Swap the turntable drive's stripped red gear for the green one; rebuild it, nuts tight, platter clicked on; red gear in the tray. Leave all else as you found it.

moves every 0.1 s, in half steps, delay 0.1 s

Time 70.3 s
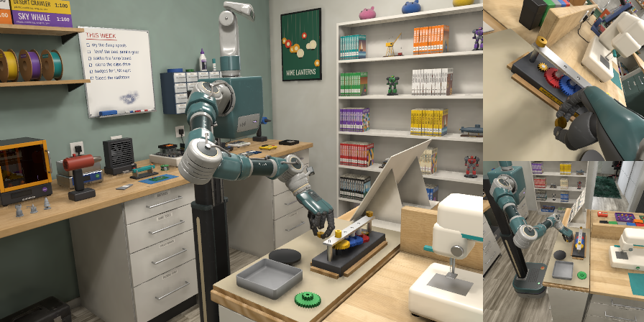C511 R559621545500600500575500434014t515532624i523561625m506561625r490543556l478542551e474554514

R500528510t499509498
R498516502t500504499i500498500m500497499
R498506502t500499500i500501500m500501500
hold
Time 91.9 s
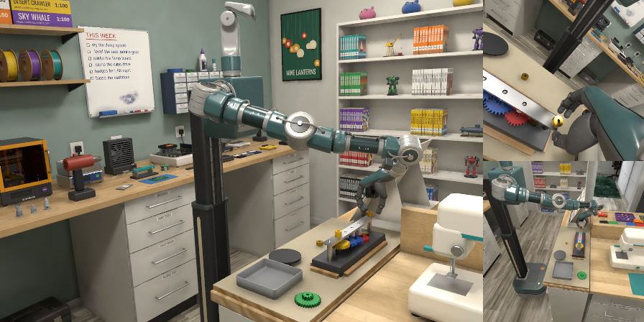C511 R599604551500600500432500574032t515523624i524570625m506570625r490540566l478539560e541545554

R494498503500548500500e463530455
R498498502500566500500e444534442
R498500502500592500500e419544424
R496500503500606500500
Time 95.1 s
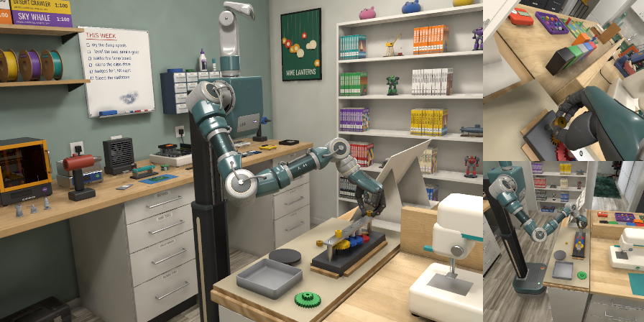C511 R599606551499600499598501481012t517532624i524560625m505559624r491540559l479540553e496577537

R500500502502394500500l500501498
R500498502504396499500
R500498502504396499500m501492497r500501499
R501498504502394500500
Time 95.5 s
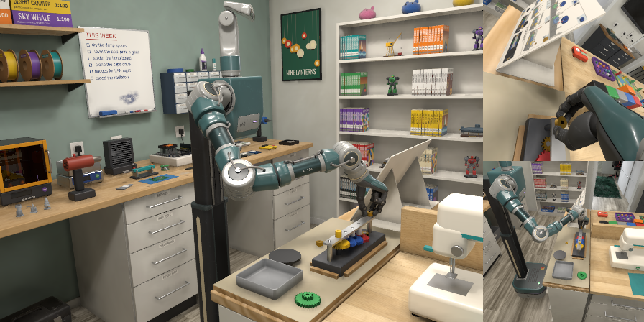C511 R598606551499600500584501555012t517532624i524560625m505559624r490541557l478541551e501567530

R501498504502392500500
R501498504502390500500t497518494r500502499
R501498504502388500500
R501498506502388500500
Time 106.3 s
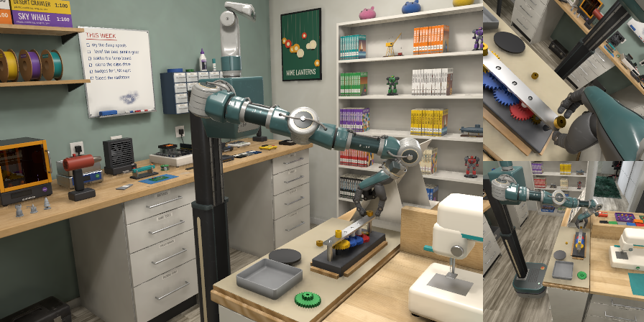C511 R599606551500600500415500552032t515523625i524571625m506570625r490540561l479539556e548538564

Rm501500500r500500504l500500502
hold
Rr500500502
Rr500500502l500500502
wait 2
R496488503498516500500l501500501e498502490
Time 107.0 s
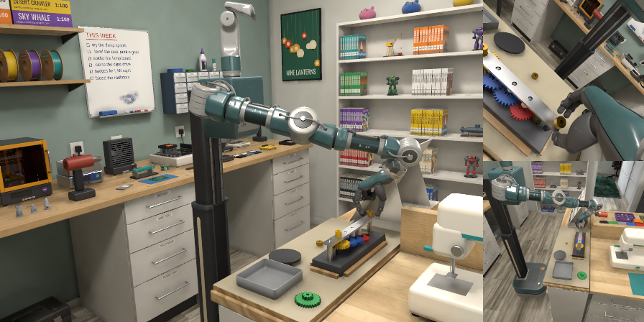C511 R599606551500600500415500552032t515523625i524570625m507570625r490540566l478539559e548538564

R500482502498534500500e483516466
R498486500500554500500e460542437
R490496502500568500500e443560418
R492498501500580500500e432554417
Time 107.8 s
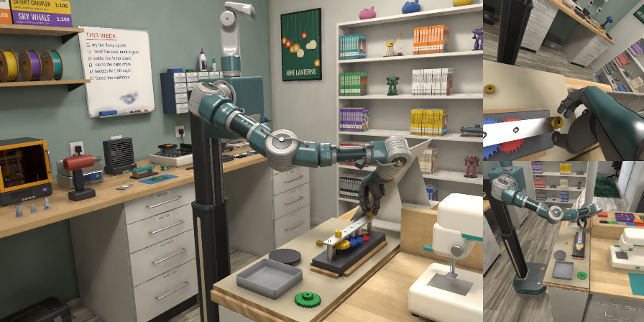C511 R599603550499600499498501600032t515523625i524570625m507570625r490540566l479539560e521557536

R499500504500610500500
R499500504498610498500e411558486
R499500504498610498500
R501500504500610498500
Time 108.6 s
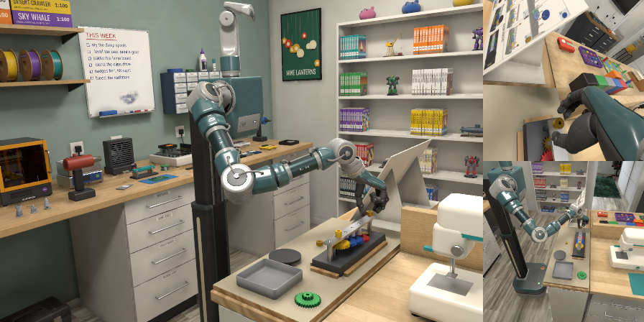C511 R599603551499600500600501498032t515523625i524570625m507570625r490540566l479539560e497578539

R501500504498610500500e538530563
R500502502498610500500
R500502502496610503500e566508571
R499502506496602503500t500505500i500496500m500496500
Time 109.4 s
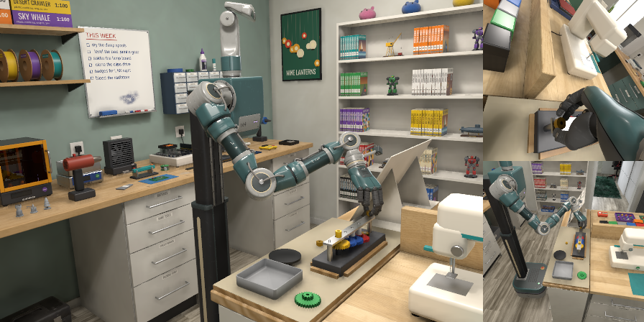C511 R599605551500600500526500403021t515529625i524565625m507565625r490540566l479539560e513583562

Rt500504500i500496500m499500500l500499500
R500498502500494500500t500497500i500496500m500501500r500500501l500500501
R498500502500482500500t500505498i499498499m500497499l500501500
R498500502500460500500t501513496i499495498m500493498r500500497l501501498
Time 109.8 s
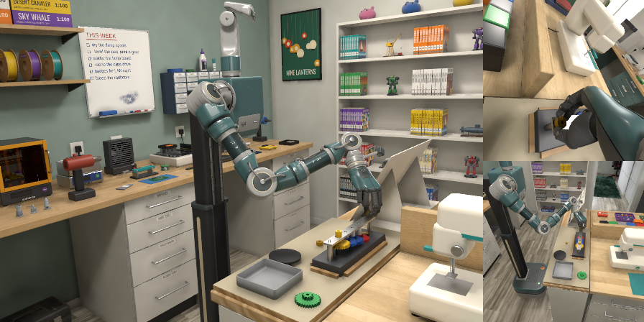C511 R599605551500600500528500404018t515530624i524561625m506565625r490540566l479539560e513583561

R498500502500428500500t501512497m500494498r500500497e453500443
R498500502502402500500r500500497l501500497
R498500500502392500500t500512496i499495498m500495498r500500497
R498500500502390500500t500514496i499494498m500494498l500500498
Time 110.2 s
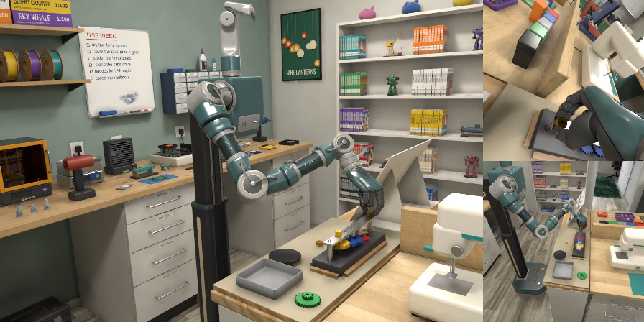C511 R599606551499600500575500434014t516533624i523561625m506562625r490540563l479539557e501582547

R500500502502390500500t500516495i499493498m500493498r500500497l500500498
R500500502502390500500t500518494i499492498m500492497r500500497l500500498
R500500502502390500500t500520493l500501498
R500500500504390499500i499492497r500501497l500501498
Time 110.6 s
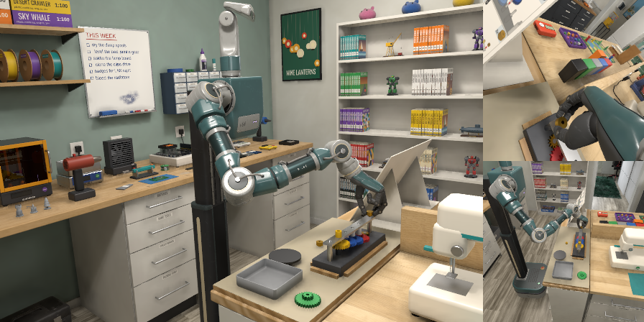C511 R598606551499600499600501508013t516533624i524560625m506562625r490540559l479540554e496574534

R500498500504390499500l500501498
R500498502504390499500l500501498
R502498502504390499500
R503498504502388498500t500519493r500501499l500501499
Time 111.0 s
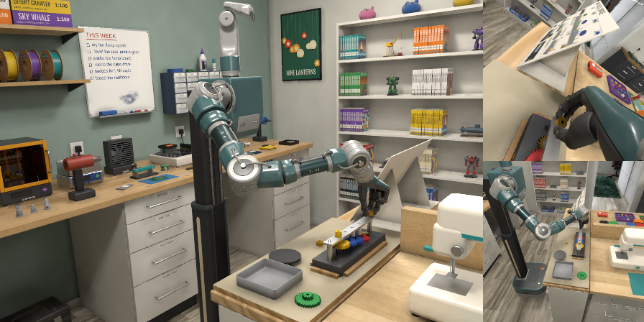C511 R598606551499600499564501577013t516533624i524560625m507562625r490541557l478541552e507564531

R503498504502388498500
R503498504502390500500
R501498506502390502500m499491496r499502499
R501496506502396502500
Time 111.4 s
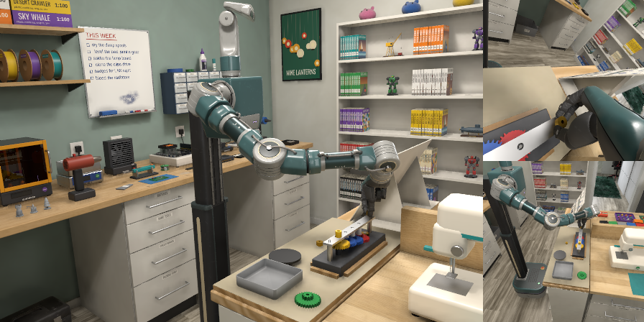C511 R599606550500600499489501599013t516534624i524560625m507562625r490542556l478542551e529552540

R501496506502420502500e582434570
R499498508500442500500
R499496506500450498500
R499498506500452500500e554458587
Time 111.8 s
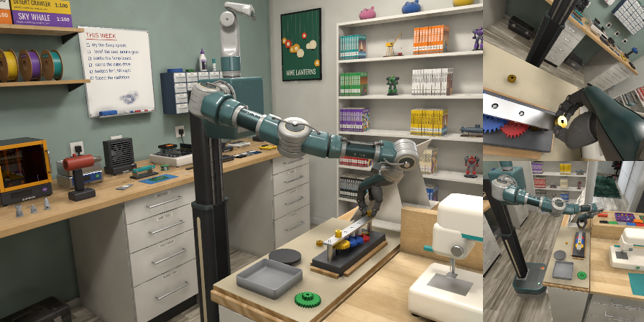C511 R599606550500600500438500579013t517534624i524561625m506562624r490543556l478542551e541542552

R497496509498464500500t498518493e550464585
R497494509498482500500e526482551
Rt497516494i498489497e509492521
hold
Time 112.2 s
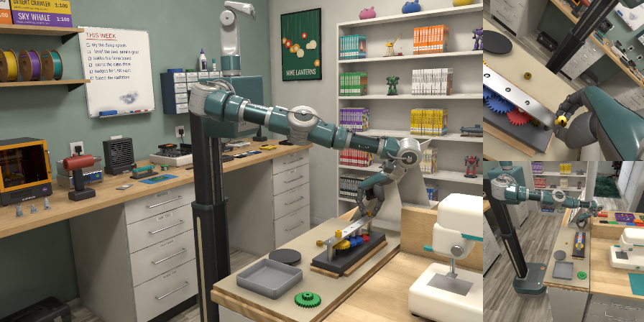C511 R599606550500600500423500564013t517534624i524561625m506562625r490543556l478542551e548537563

R497496509
R495496509500490500500t499509497i499495498m500495498e493508493
R493496509500476500500t501500500i500501500m500499500e504502512
R493496509500474500500t501499500m500501500e514484536
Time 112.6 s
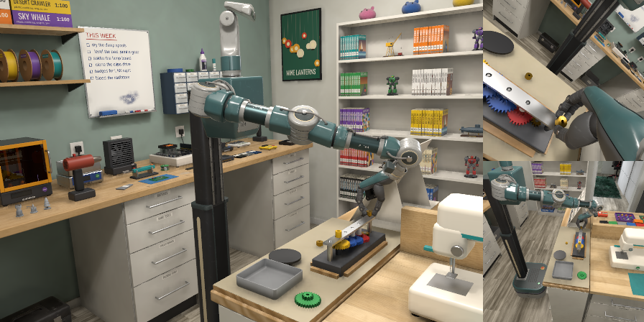C511 R599606550500600500420500560013t516533624i525560625m506563625r490543556l478542551e548537563

Rt500499500i500502500m500502500
Rt499499500i500502500m500503500
Rt499499500i500503500m500503500
Rt498494500i500507500m500506500r500498504l501498502
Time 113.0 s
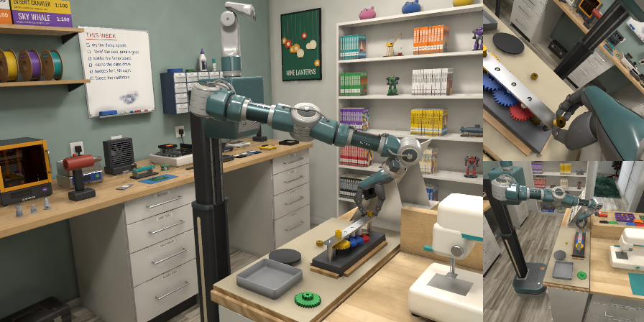C511 R599605551500600500415500553019t517530624i525563625m506565625r490543556l478542551e550535567

Rt498492500i499506500r500499503l500499503
Rr500498507l501498506
Rt499497500r500500504l500500504
Rt499500500i500501500r500500504l500500502
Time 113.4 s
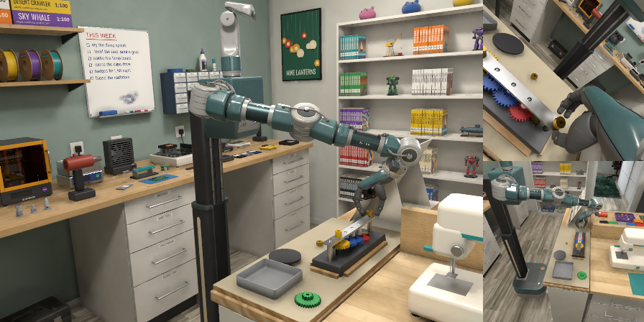C511 R599605551500600500415500553032t516523624i524570625m506570625r490541561l478540556e550535567

Rr500500502l500500502
Rr500500502
hold
Rr500500501l501500501
Rr500499501
hold
Rr500499501l500499501
R496494503500508500500e491506481
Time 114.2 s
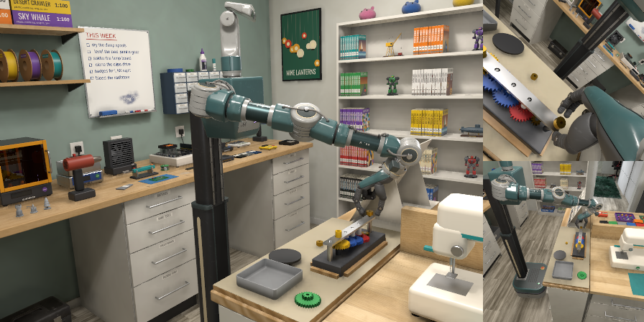C511 R599606551500600500415500553033t515523624i524570625m506570625r490541565l479540559e550535567

R498488502500522500500e476524447
R498488500500548498500e453544406
R494494499500578500500e430546387
R490498500500600500500
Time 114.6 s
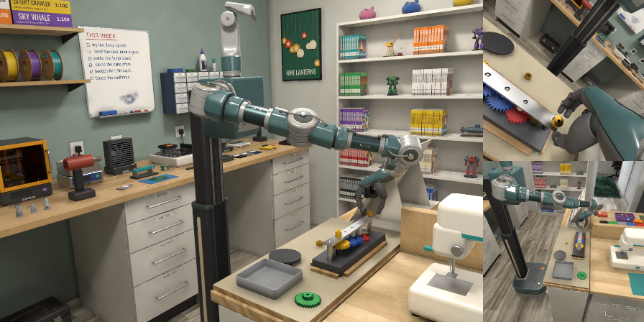C511 R600604551500600499431501572033t515523624i524570625m506570625r490540566l478539560e540543550

R492500503500610500500e401558400
R495498505500614500500e396558417
R497498507502614500500
R499500506502614500500
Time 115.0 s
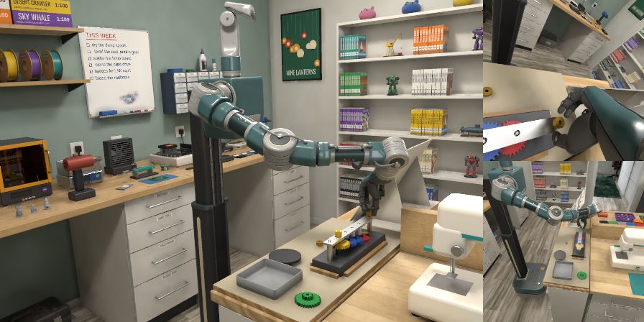C511 R599604550499600499504501600033t515523624i524570625m506570625r490540566l478539560e518555532

R501500504500614500500
R501500504500612498500
R501500504500606498500
R501500506500600498500
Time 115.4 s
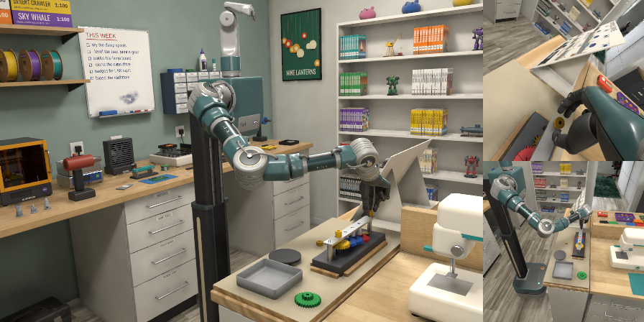C511 R598604551499600500576501565033t515523624i524570625m506570625r490540566l478539560e500563526

R501500506498598500500
R501500506498598500500
R501498504498602500500
R501500504498608500500
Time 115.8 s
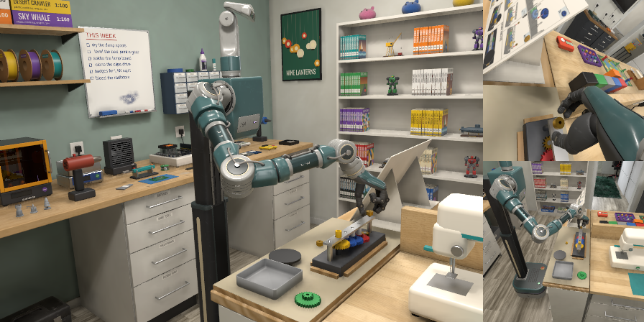C511 R599604551499600500600501499033t515523624i524570625m506570625r490540566l478539560e496570530

R501500504498612500500
R501500504498614500500
R500500502498614500500
R499502504498612502500t500502500i500499500m500499500
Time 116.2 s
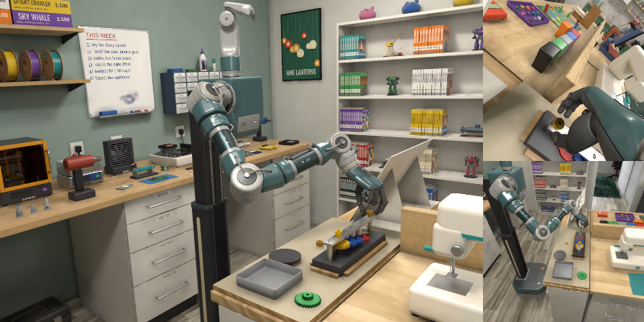C511 R599604551501600501567500426033t515523624i524570625m506570625r490540566l478539560e507578544

R499506504498588502500t500507500i500493500m500493500
R497512507496558503500t500512500i500488500m500489500
R497512505498530502500t500502500i500499500m500499500
Rt501508498i499497499m500497499r500500499l501501499
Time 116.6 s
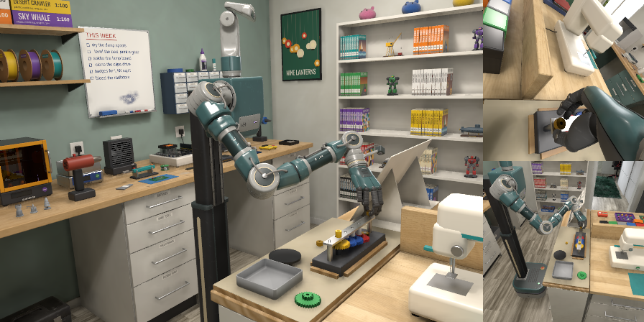C511 R599605551501600500517500401017t515531625i524562626m506563625r490540566l478539560e516579555

R498502502500502502500t502514495i499495498m500495497r500500497l501500497
Rt502522493i498489497m500489496l501500497
R500498500500488500500t501515496i499493498m500493498r500500497l501500497e494494485
R500498500500470500500t501512496i499495498m499494498r500500497l501501497
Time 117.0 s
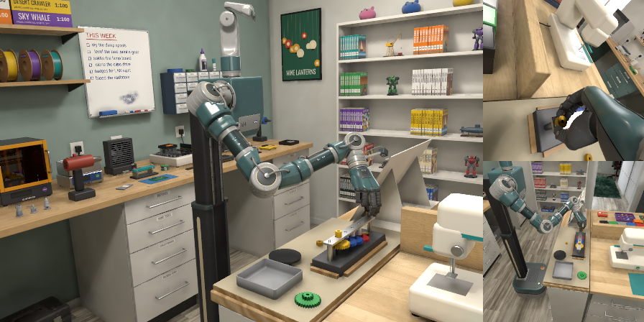C511 R599606551500600500516500401014t516534624i523562625m507563624r490540563l479539557e516578555

R498500500500442500500t501513496i499494499
R500500500500414500500t501516494i499494498m499493497r500500497l500500498
R500500500502400500500t501518493i499492497r500501497l500500498e435488423
R498500500502396500500t501520493i499492497m500493497l500500498
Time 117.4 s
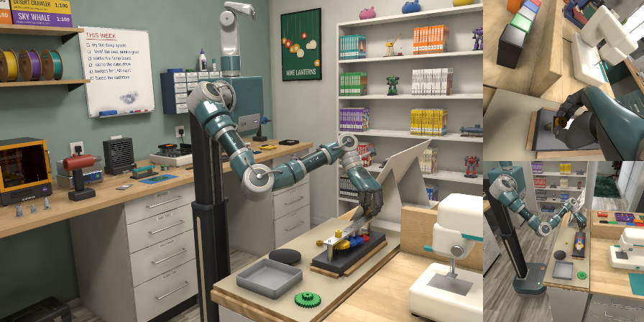C511 R599606551499600500560500420014t516533624i523561625m505562624r490540560l479540554e505577543

R500500500502396500500r500501498l500501498
R500500502502396498500t500519493r500501498
R500500502502396498500
R500500502502396498500
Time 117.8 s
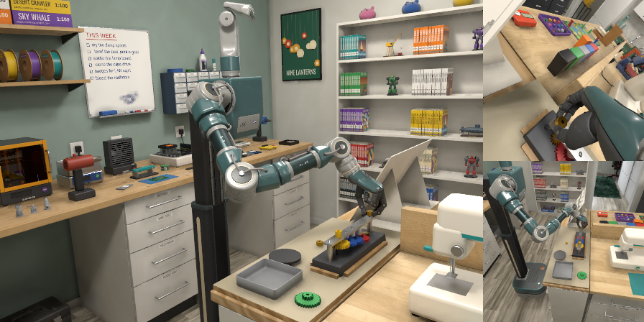C511 R598606551499600500599501483013t516533624i523561624m506562624r490541557l478541552e496570530

R500500502502398500500r499501499l500501499
R500500502502400500500
R502498502502400500500
R503498504504398497500
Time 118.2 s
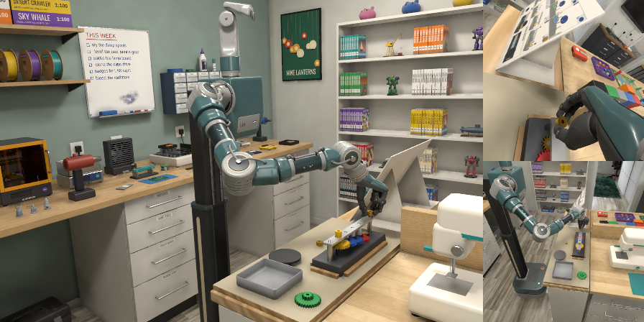C511 R598606551499600499584501554013t516533624i523561624m506562624r490542556l478542551e501562525

R501498504504396497500
R501498504502396500500
R503498506502396500500
R501498506502394500500
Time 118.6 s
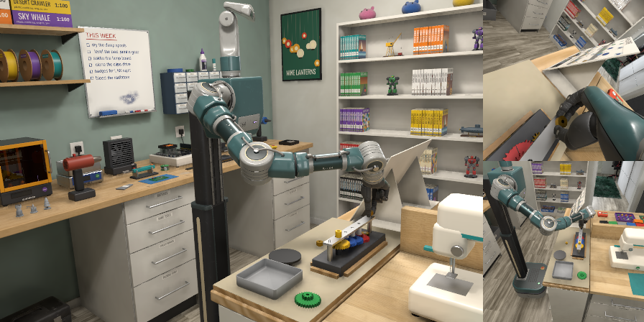C511 R598606550500600499525501597013t516534623i523561625m506562624r490542556l478542551e518555531

R501498506502394500500
R501498506500396500500
R499498508500406500500t499518493m500492497r500501500e593438591
R497498509500420500500e579442591
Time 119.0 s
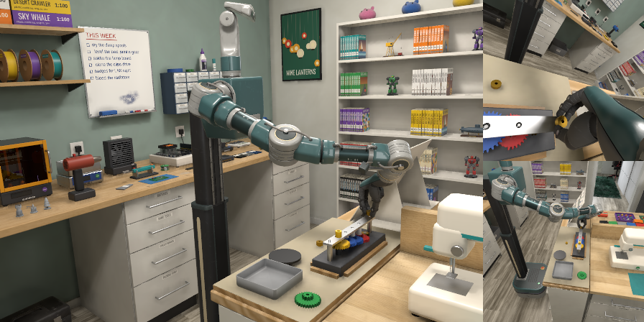C511 R599606550500600500452500588013t516534623i523561625m506562624r490542556l478542551e538543547

R497496507500430500500t499517494e564456599
R495496507500444500500t499508498i500496499m500496499e549474594
R493496509500460500500t500499500i500499500m500499500r500499500e535486584
R493496509500470500500i500501500m500501500e517494560
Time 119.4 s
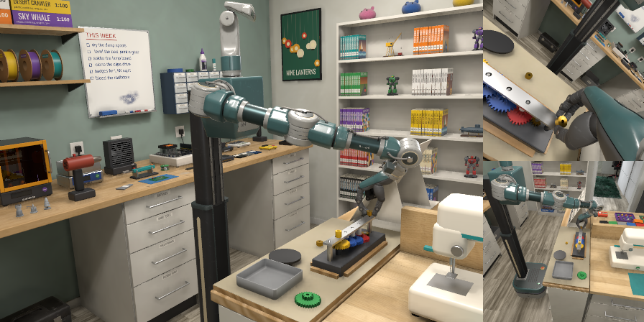C511 R599606550500600500418500558014t516533624i524562625m506562625r490543556l478542551e548537565

R493496507500480500500t500499500i500502500m500502500e507502529
R495496507500490500500t499499500i500503500m500503500e499502508
Rt499498500i500503500m500504500e498500500
Rt499493500i500505500m500505500r500498502l500499501
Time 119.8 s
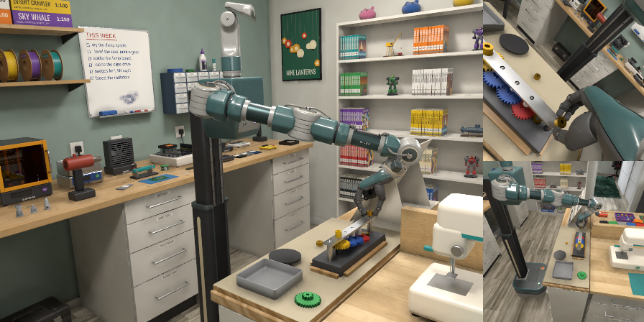C511 R599606551500600500412500548020t516530624i524564625m506565625r490542556l478542551e550537569

Rt499493500i500505500m500504500r500499506l501498505
Rt499495500m500503500r500500505l500499504
Rr500500504l500499503
Rr500500502l500500502
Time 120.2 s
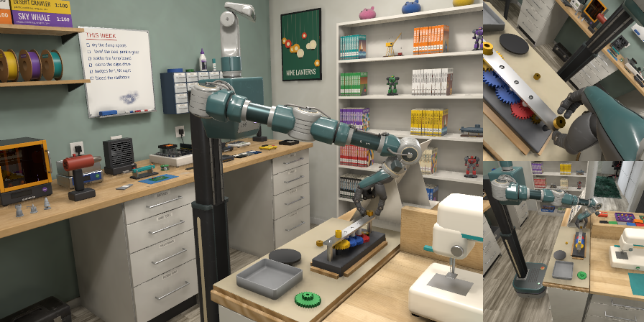C511 R599606551500600500412500547031t515523624i524569625m506569625r490541561l478540555e550537569

Rr500500502
Rr500500502l501500502
Ri500501501m500501501r500500502
Rr500500502l500500502
Rr500500502l500500502
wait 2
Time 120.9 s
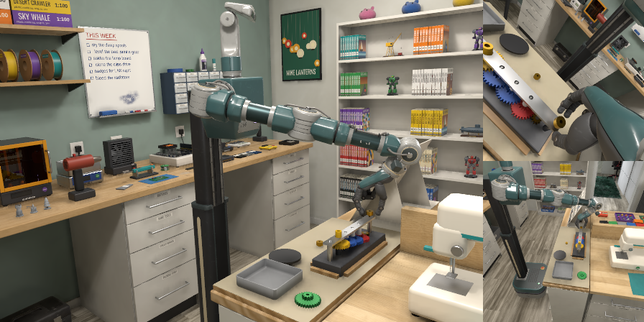C511 R599606551500600500412500548033t515523624i524571626m506571626r490541566l478539559e550537569

R496492501500516500500e487500457
R496486501498536500500e474500413
R495488497498564500500e452506384
R494494499500590500500
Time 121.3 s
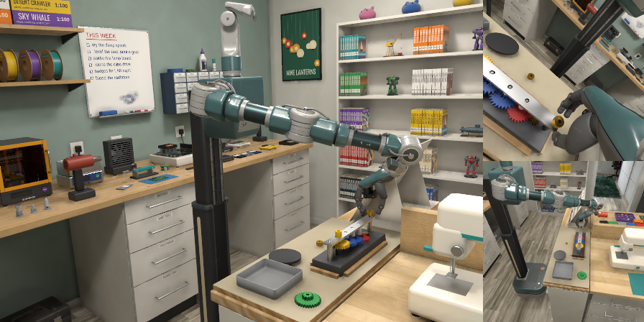C511 R600604551500600499427501568033t515523624i524571626m506571626r490541566l478540559e544537554

R492498501500602500500
R494496503500606500500
R496498503500606498500e400528406
R497500505500606498500
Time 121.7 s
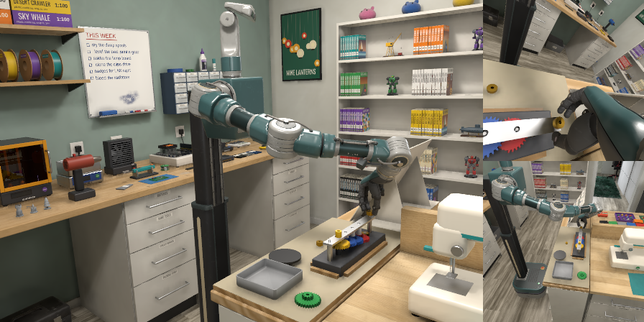C511 R599604550499600498494501600033t515523624i524571626m506571626r490541566l478540559e524543530

R497500505502606500500
R499500504502606498500e410510445
R501502504500598498500
R501500504500588500500
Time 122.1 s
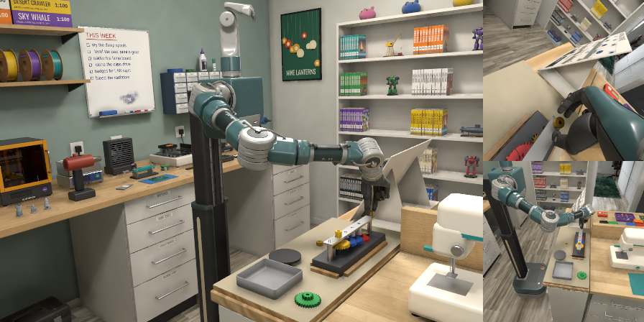C511 R599604550499600499564501577033t515523624i524571626m506571626r490541566l478540559e506545518

R499502504500584500500e453516485
R499500504500584498500e458548503
R499500506500586498500e467578523
R500500502498592500500e483576535
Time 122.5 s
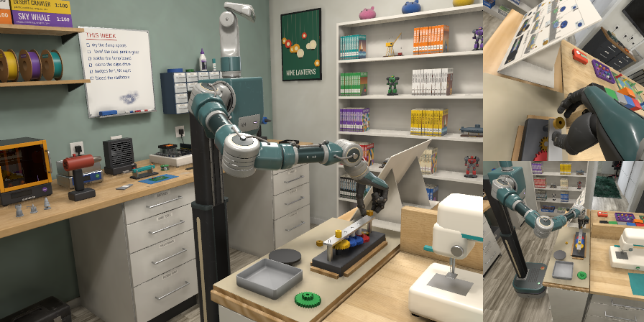C511 R598603551500600500597500526033t515523624i524571626m506571626r490541566l478540559e497553518

R500502502498594500500t500501501i500496500m500497500
R502506502498578500500t500507501i500490500m500492500
R500514502498554500500t500512500i500493499m500488499
R498512502498528500500t500506500i500493500m500494500
